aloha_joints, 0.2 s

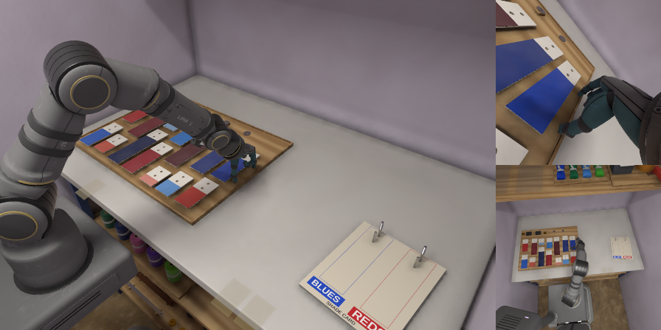R joints 34 31 21 110 7 5 -26, 539 -89 27, 0 0 -100, 100 1 0, 44, tips 13 1 104, 13 78 105, 5 36 63. Torso joints 514. Base. Camera -22 -612 651, 58 53 -62, 65 -76 -4
[0.587, 0.541, 0.368, 1.916, 0.115, 0.093, -0.447, 0.54, 0.013, 0.001, 0.104, 0.013, 0.078, 0.105, 0.005, 0.036, 0.063, 0.514, 0.000, 0.000, 0.000]

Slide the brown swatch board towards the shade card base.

[0.589, 0.570, 0.367, 1.915, 0.110, 0.066, -0.453, 0.54, 0.013, 0.001, 0.104, 0.013, 0.078, 0.105, 0.005, 0.036, 0.063, 0.514, 0.000, 0.000, 0.000]
